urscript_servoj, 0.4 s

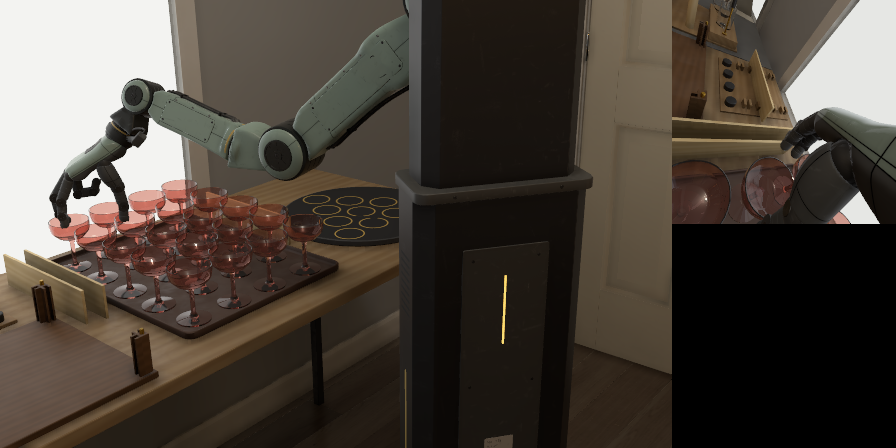R joints -49 41 66 22 -77 -36, 481 606 924, 1 0 -100, 6 100 0, 96, tips 20 -1 149, 31 114 150, 8 113 150, -14 49 80. Torso joints 651. Camera -1223 453 1509, 92 -19 -35, -21 -98 -3
servoj([-0.8622, 0.7226, 1.1569, 0.3813, -1.3520, -0.6358])
rq_move(43)
set_thumb([0.020, -0.001, 0.149])
set_index([0.031, 0.114, 0.150])
set_middle([0.008, 0.113, 0.150])
set_ring([-0.014, 0.049, 0.080])
set_torso([0.651])

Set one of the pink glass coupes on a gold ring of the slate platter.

servoj([-0.8600, 0.7114, 1.0980, 0.3892, -1.2878, -0.6650])
rq_move(67)
set_thumb([0.020, 0.003, 0.149])
set_index([0.031, 0.108, 0.151])
set_middle([0.008, 0.109, 0.150])
set_ring([-0.013, 0.049, 0.080])
